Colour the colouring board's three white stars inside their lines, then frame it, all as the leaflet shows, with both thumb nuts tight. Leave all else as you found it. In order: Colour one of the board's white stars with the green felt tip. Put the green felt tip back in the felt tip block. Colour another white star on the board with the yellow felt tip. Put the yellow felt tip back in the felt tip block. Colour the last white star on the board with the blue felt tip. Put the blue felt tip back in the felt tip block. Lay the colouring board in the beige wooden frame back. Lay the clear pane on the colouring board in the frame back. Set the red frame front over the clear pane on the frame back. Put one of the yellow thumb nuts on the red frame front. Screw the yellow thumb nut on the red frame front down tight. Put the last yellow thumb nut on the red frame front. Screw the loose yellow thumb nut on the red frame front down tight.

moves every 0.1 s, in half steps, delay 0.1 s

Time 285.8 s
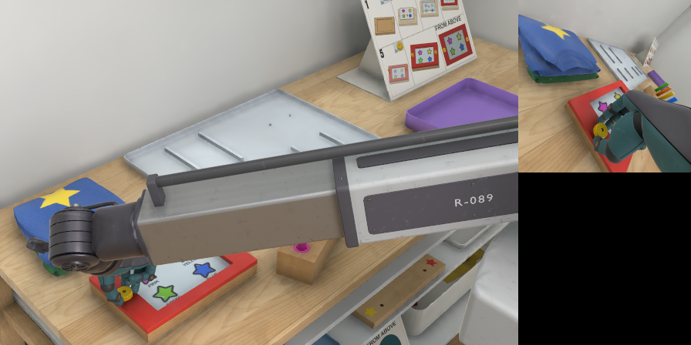C534 R452699451500600500541500591019t514530622i524564623m506563623r492529569l484530560e468642425

R499498502500552500500
R501498503498550499500t505520493i498491498m500490496r500500496l500501499
R501498503498548499500t507522492i498489497m500488495
R499498502501544498500t509524491i498488497l500501499
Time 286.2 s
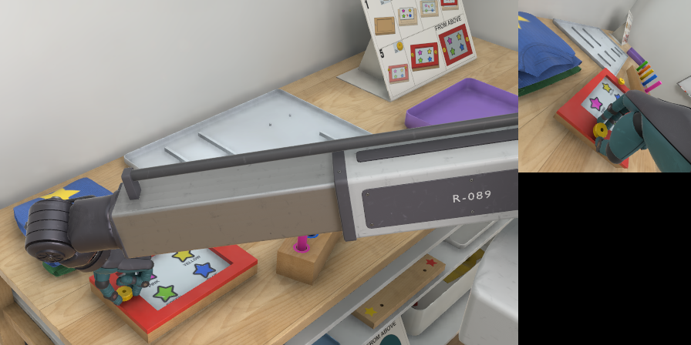C534 R452699451500600499571501570018t511530621i524564623m506563622r492528566l484530557e460643428

R499498502501538498500r499500497
R501498503498532499500t510523491
R501498503498520499500i497487496m499489495
hold
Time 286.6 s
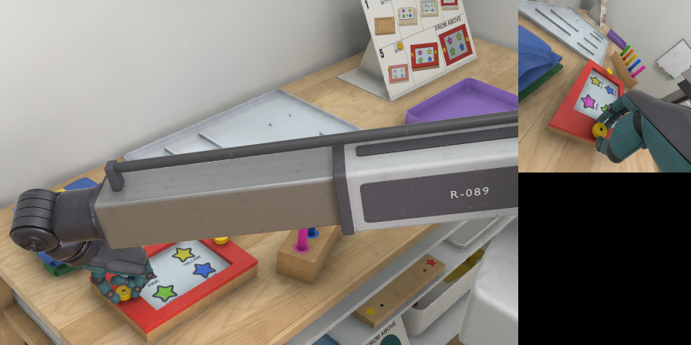C534 R451699451500600500587500549017t511531621i525564623m507562622r492528564l483531556e453643433

hold
R502498501t509517494i497491498m499493497
Rt503506498i499497499m500498499r500500499
Rt499500500i501500500m500501500r500500501
Rt500499500i501500500r499500500
Ri500501500m500501500r500500499
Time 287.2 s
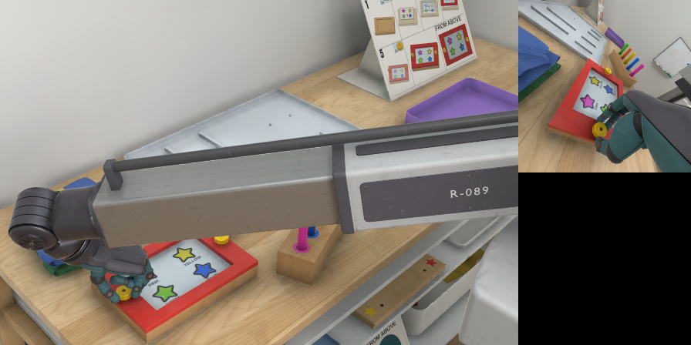C534 R451699451501600500588500548019t510530622i525565623m506563622r492528565l483531556e453643434

Rt501499500m500501500r500500499
Rt501497500i499503500m500503500
Rt502493500i499507500m500507500r500500503l500499503
Rt503493500i499508500m500508500r500501506l500500509
Rt503496500i499505500l500500507
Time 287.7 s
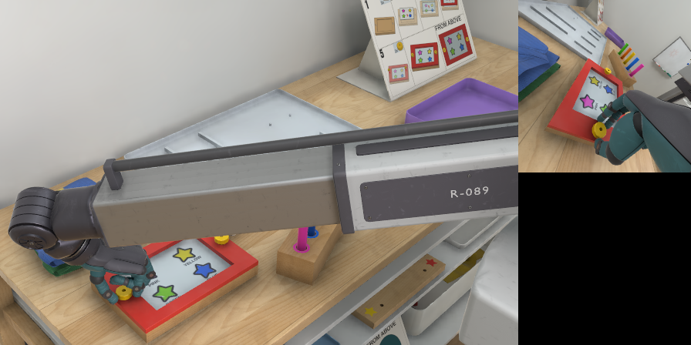C534 R452699451501600500588500548027t511526622i525569623m506567622r492528566l483531557e453643434

Ri499501500l500500507
Rr500501503l500502507
Rt501500500r500501503
Rr499501503l500502504
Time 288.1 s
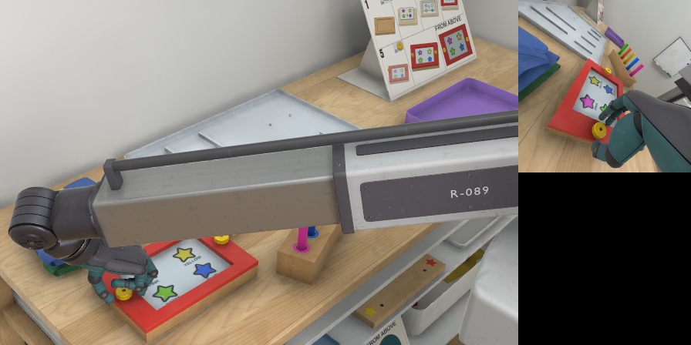C534 R452699451501600500588500548036t514522622i524573623m506572622r492530573l482530565e453643434

R501500503499498502500r499501503
Rl500501502
Rr500500502
hold
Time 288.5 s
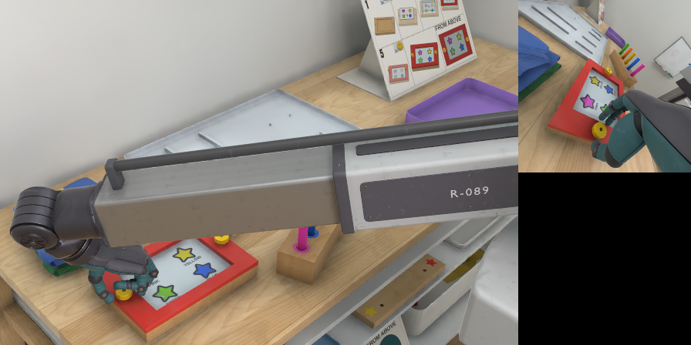C534 R452699451500600499587500548036t515522622i524573623m506573622r491531577l482532569e453643434

hold
R500480500t500496500i500504500m500504500
R502458501500498500500t500493500i500507500m500508500
R502442501502492501500t500490500i500510500m500510500
R502440501504486502500t500489500i500511500m500511500l500500501
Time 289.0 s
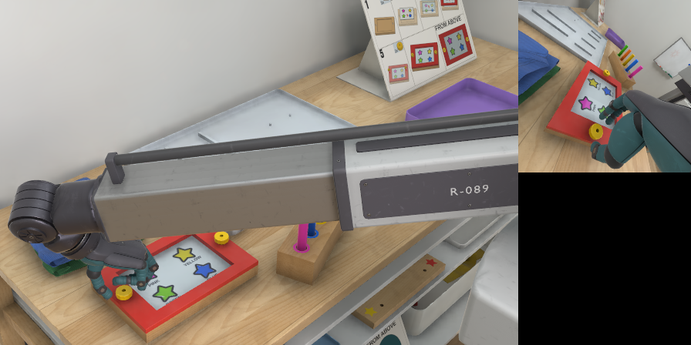C534 R452695451500600499587501549043t515519622i524577623m506576622r491531579l482533570e454639434

R504454502505476503500t500489500i500510499m500510500
R506470501505468503500
R509478500507464504500i500503500
R507478499509464505500
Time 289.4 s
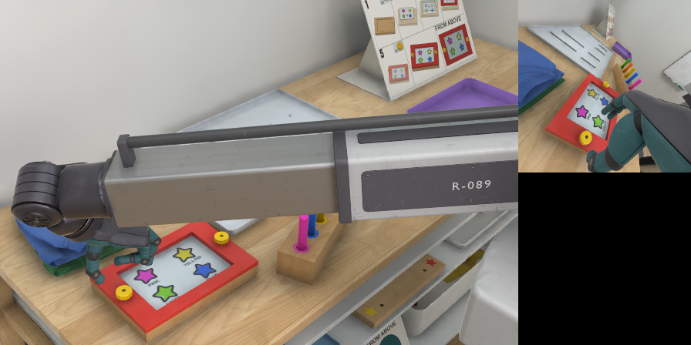C534 R452685451498600502577500563068t515506622i524589622m506589622r491531579l481532570e459630429

R506478501509464505500
R506478501507464504500
R507478499507464504500
R507478499506464505500
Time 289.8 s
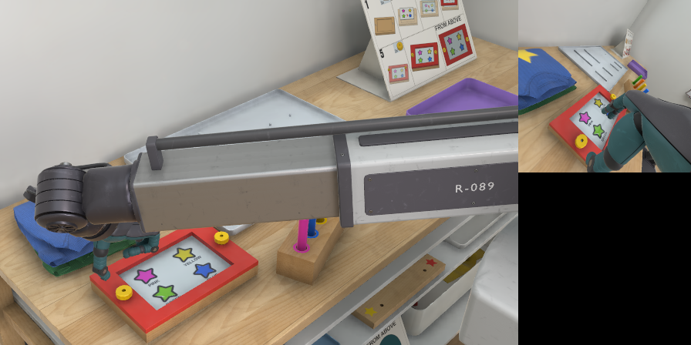C534 R454680451494600507557498582070t515505622i524590623m506590622r491531579l481532571e468627423

R508478502506464505500
R508478502509464505500
R506480501509464505500
R506480501507464504500
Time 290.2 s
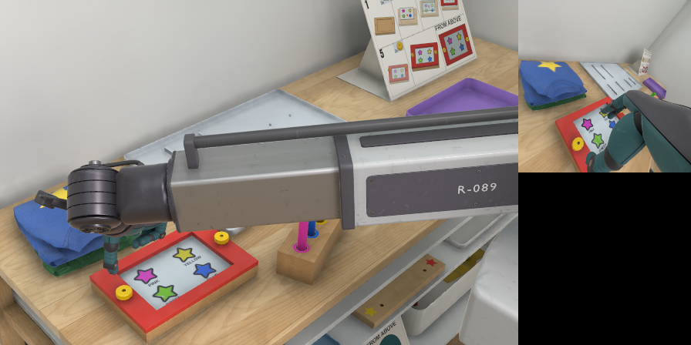C534 R455675451488599510532494594070t515505622i524590623m506590622r491531579l481532571e480624419

R508478502506464505500
R508478502506464505500
R508480502506464505500
R506480501509464505500
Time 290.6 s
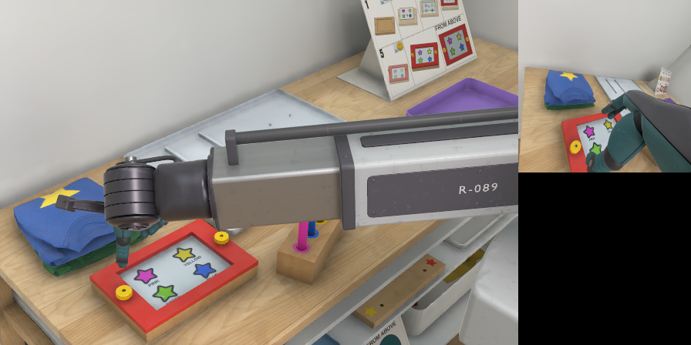C534 R456670450482598511506490599070t515505622i524590623m506590622r491531579l481532571e492621418

R506478501509464505500
R508478502506464505500
R508478502506462505500
R507478504506464505500
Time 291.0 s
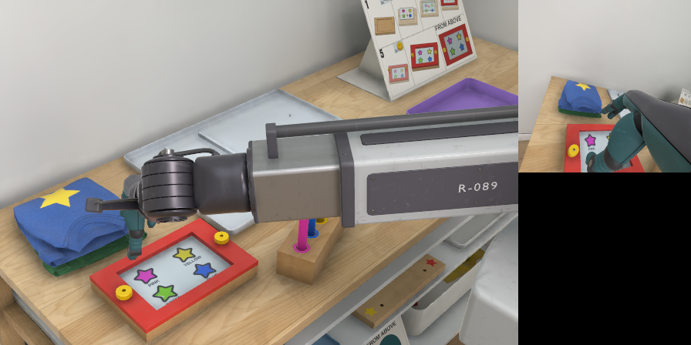C534 R457665450475596511479484596070t515505622i524590623m506590622r491531579l481532571e504619420

R507478504507464504500
R507480504507466504500
R505482503506470505500
R504486502504474505500
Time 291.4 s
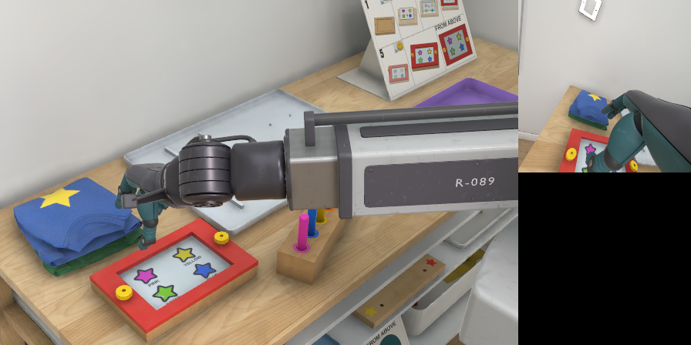C534 R459661450470595509454478586070t515505622i524590623m506590622r491531579l481532571e514617424

R504490502503480504500
R503492504502486501500
hold
R501498503
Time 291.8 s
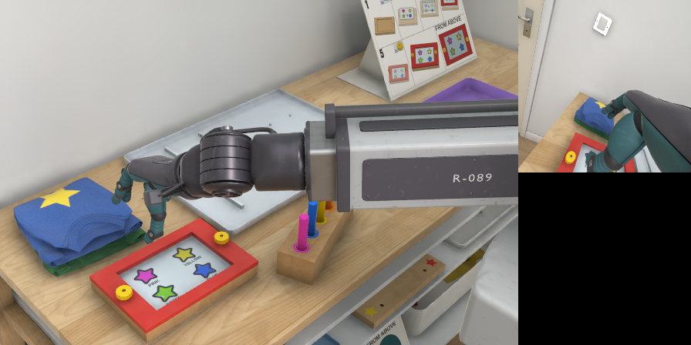C534 R459658450467594507442474577070t515505622i524590623m506590622r491531579l481532571e519616427

R501500503499500502500
hold
hold
hold
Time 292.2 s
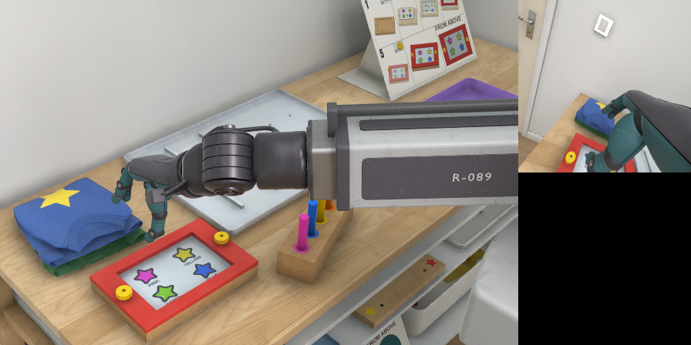C534 R459658450466594506441474576070t515505622i524590623m506590622r491531579l481532571e520616427

hold
hold
hold
hold
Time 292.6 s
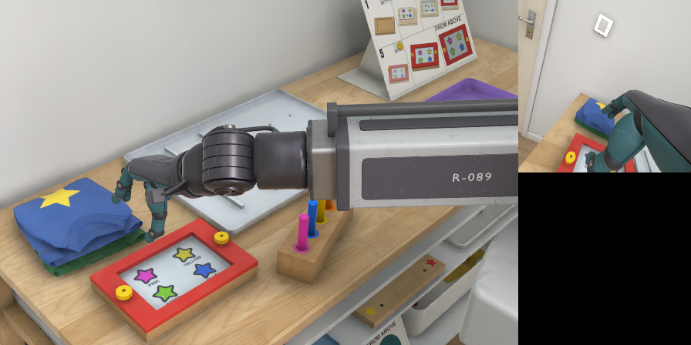C534 R459658450466594506441474577070t515505622i524590623m506590622r491531579l481532571e520616427

hold
hold
hold
hold
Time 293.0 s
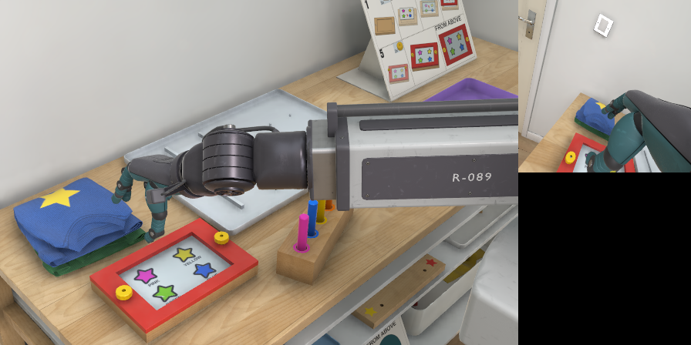C534 R459658450466594506441474577070t515505622i524590623m506590622r491531579l481532571e520616427

done
